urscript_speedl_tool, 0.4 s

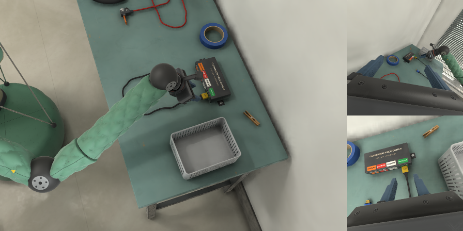R 152 1122 580, 56 81 19, 32 0 -95, 44. L 1 908 1037, 70 28 -66, -66 -13 -74, 110. Camera 1995, 6 92 40, 100 -7 0

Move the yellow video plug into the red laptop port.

speedl(in_tool([0.003, 0.001, 0.035, 0.00, 0.00, 0.00]), a=5) # right
rq_move(153) # right
speedl(in_tool([0.000, 0.001, 0.000, 0.00, 0.00, 0.00]), a=5) # left
rq_move(0) # left
